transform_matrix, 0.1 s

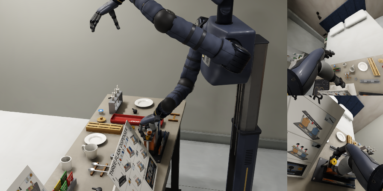R 419 33 138, 1 0 -100, 87 -50 0, 19, tips 8 28 124, 24 61 124, 7 64 125, -10 43 56, -22 42 51. L 591 -109 676, 0 0 -100, -100 0 0, 96, tips 15 12 123, 21 -106 124, 4 -106 125, -13 -107 122, -28 -104 102. Base. Camera 624 1643 1183, -11 -89 -45, -99 13 -2
right matrix: 0.500 0.866 0.006 0.419 0.866 -0.500 0.003 0.033 0.005 0.003 -1.000 0.138; gripper: 0.019; thumb: 0.008 0.028 0.124; index: 0.024 0.061 0.124; middle: 0.007 0.064 0.125; ring: -0.010 0.043 0.056; little: -0.022 0.042 0.051
left matrix: 0.001 -1.000 0.000 0.591 -1.000 -0.001 0.000 -0.109 0.000 0.000 -1.000 0.676; gripper: 0.096; thumb: 0.015 0.012 0.123; index: 0.021 -0.106 0.124; middle: 0.004 -0.106 0.125; ring: -0.013 -0.107 0.122; little: -0.028 -0.104 0.102
base: 0.000 0.000 0.000

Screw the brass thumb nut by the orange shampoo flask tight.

right matrix: 0.501 0.866 0.004 0.419 0.866 -0.501 0.004 0.033 0.005 0.002 -1.000 0.140; gripper: 0.028; thumb: 0.010 0.022 0.123; index: 0.024 0.068 0.124; middle: 0.007 0.070 0.125; ring: -0.010 0.042 0.058; little: -0.021 0.041 0.052
